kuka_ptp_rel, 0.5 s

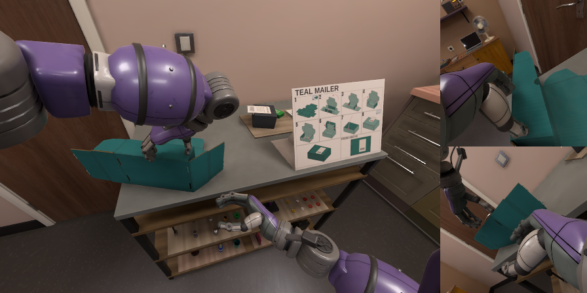R joints 2 43 -16 125 133 -9 -17, 374 -77 915, 18 98 -6, 98 -18 0, 47, tips 15 16 125, 21 77 126, 4 78 126, -13 78 122. L joints 133 0 -112 81 85 -111 160, 535 30 1011, 20 11 -97, -11 -98 -14, 74, tips 15 -2 124, 21 -90 125, 4 -91 125, -12 -92 122. Torso joints 422. Base. Head -14 40. Camera 171 -21 1313, 74 -19 -64, -25 -97 0

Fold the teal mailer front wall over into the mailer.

R: PTP_REL {A1 0.01, A2 0.27, A3 -0.01, A4 0.27, A5 0.54, A6 0.23, A7 -0.39}
R: GRIP(47.2)
L: PTP_REL {A1 0.37, A2 -4.82, A3 -3.57, A4 -11.16, A5 13.48, A6 -3.38, A7 10.59}
L: GRIP(78.4)
SET_torso({t1 -1.0})
